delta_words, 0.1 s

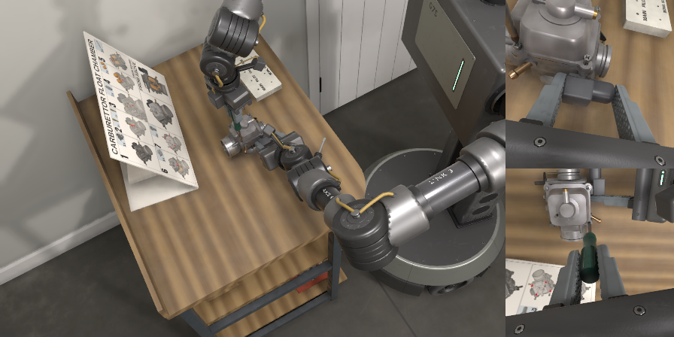R -166 999 722, 0 100 0, 65 0 -76, 18. L -97 1156 741, -40 58 71, 87 0 49, 50. Base. Camera 1989, -10 86 49, 99 12 0

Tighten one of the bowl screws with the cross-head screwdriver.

R left 1 up 1 ccw 18 close 16 L right 0 tipaway 0 close 9
